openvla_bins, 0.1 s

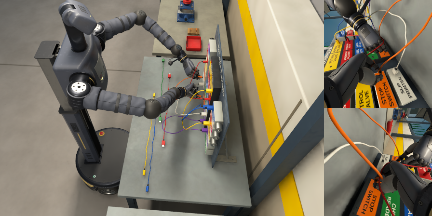R 229 -79 1575, 82 40 41, 8 -78 62, 2, tips 15 35 125, 17 58 127, 6 45 63, -10 43 56, -22 42 51. L 237 -205 1595, 82 40 41, 7 -78 62, 2, tips 15 -35 125, 16 -59 126, 7 -45 64, -10 -43 57, -22 -42 52. Base. Camera 1260, 0 -62 -78

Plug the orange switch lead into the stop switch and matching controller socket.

128 128 128 128 128 128 0 128 128 128 128 128 128 128 128 128 128 128 128 128 128 128 128 128 128 128 128 128 0 128 128 128 128 128 128 128 128 128 128 128 128 128 128 128 128 128 128
